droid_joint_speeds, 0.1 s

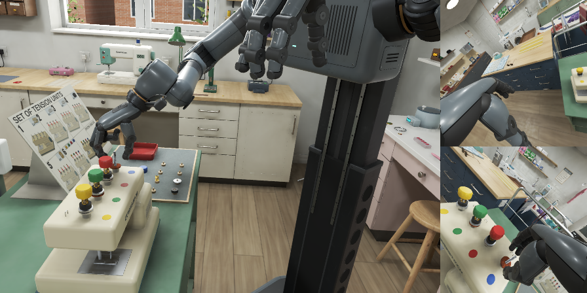R joints 21 47 -45 108 10 -76 77, 577 -227 232, 3 -1 -100, 93 -37 3, 34, tips 17 21 124, 26 72 125, 6 72 125, -13 40 67. L joints 37 67 -12 127 61 -95 48, 549 258 542, 0 0 -100, -100 0 0, 96, tips 17 13 122, 29 -106 123, 6 -107 125, -18 -107 121. Torso joints 865. Camera 858 515 597, -59 -70 -40, -78 62 6

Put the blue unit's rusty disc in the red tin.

[-0.05, -0.06, -0.06, -0.16, -0.11, 0.16, 0.05, 0.65, 0.000, 0.000, 0.000, 0.000, 0.000, 0.000, 0.000, 0.000, 0.000, 0.000, 0.000, 0.000, 0.00, 0.00, 0.00, 0.00, 0.00, 0.00, 0.00, 0.00, 0.000, 0.000, 0.000, 0.000, 0.000, 0.000, 0.000, 0.000, 0.000, 0.000, 0.000, 0.000, 0.000]
